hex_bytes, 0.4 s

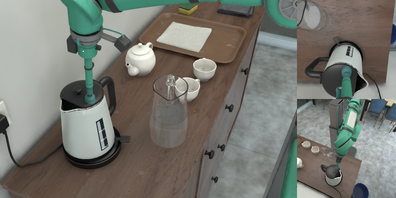R -158 584 667, -10 99 12, -29 9 -95, 0. Camera 804, 0 66 75, 100 1 0

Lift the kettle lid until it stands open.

8037DE77E636782863FFF
